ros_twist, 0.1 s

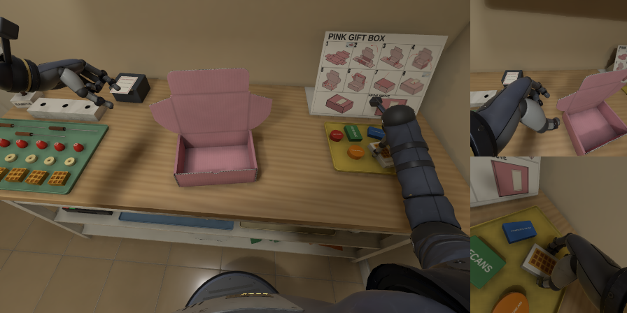R 482 -595 23, -1 0 -100, 7 -100 0, 52, tips 15 9 125, 23 76 125, 6 76 125, -10 40 60, -21 39 55. L 577 230 283, -4 -65 -76, -100 6 1, 33, tips 15 -14 125, 15 -79 125, 6 -44 75, -10 -40 66, -22 -39 59. Base. Head -8 54. Camera 123 -10 602, 58 -8 -81, -14 -99 0

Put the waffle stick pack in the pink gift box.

right_twist: {linear: {x: 0.000, y: 0.000, z: 0.150}, angular: {x: 0.00, y: 0.00, z: 0.00}}
right_gripper: {position: 0.038}
right_thumb: {thumb_x: 0.000, thumb_y: 0.000, thumb_z: 0.000}
right_index: {index_x: 0.000, index_y: 0.000, index_z: 0.000}
right_middle: {middle_x: 0.000, middle_y: 0.000, middle_z: 0.000}
right_ring: {ring_x: 0.001, ring_y: 0.009, ring_z: -0.017}
right_little: {little_x: -0.002, little_y: 0.011, little_z: -0.019}
left_twist: {linear: {x: 0.000, y: 0.000, z: 0.000}, angular: {x: 0.00, y: 0.00, z: 0.00}}
left_gripper: {position: 0.033}
left_thumb: {thumb_x: 0.000, thumb_y: 0.000, thumb_z: 0.000}
left_index: {index_x: 0.000, index_y: 0.000, index_z: 0.000}
left_middle: {middle_x: 0.000, middle_y: 0.000, middle_z: 0.000}
left_ring: {ring_x: 0.000, ring_y: 0.000, ring_z: 0.000}
left_little: {little_x: 0.000, little_y: 0.000, little_z: 0.000}
cmd_vel: {linear: {x: 0.000, y: 0.000}, angular: {z: 0.00}}
head: {pan: 0.00, tilt: 0.00}
